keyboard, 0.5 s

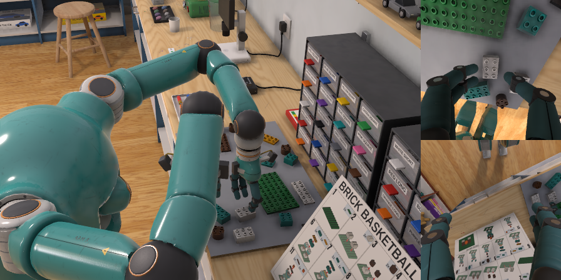R -16 678 729, 0 100 1, 18 -1 98, 126, tips 0 -75 146, 12 74 147, -12 74 147. L 89 887 1012, 0 100 0, 41 0 -91, 41, tips 0 30 146, 12 -28 147, -12 -28 147. Base. Camera 955, 0 57 82, 100 1 0

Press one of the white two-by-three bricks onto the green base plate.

L> a1 f32
